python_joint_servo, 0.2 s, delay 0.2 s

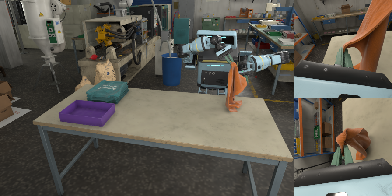R joints 150 13 -80 76 100 -66 67, 593 77 358, 43 58 -69, 19 -80 -56, 10. L joints 151 47 -112 133 25 -80 81, 585 196 220, 97 4 -25, -5 -94 -34, 3. Torso joints 299. Base. Camera 2165 -114 788, -87 -25 -43, -26 96 -3
right.servo_j([2.613, 0.230, -1.391, 1.326, 1.739, -1.149, 1.167])
right.gripper.move(0.010)
left.servo_j([2.640, 0.828, -1.959, 2.320, 0.442, -1.398, 1.409])
left.gripper.move(0.003)
torso.move(0.299)
base.move(0.000, 0.000, 0.000)

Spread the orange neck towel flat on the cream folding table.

right.servo_j([2.646, 0.292, -1.406, 1.368, 1.699, -1.169, 1.124])
right.gripper.move(0.007)
left.servo_j([2.644, 0.860, -1.838, 2.260, 0.554, -1.306, 1.051])
left.gripper.move(0.000)
